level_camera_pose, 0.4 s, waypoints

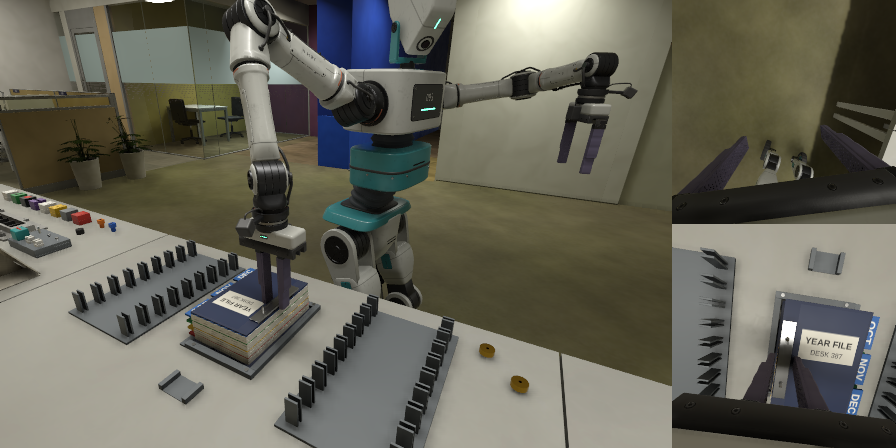R -121 422 619, 0 100 0, -88 0 47, 32. L 686 211 1000, 0 100 0, -14 0 -99, 128. Base. Camera 512, 0 38 93, 100 -1 0
R470606405500600500412500547032 L671553500500600500486500401128 B500500500

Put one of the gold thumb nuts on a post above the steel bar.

R479596401508600500410507543046 L672553500
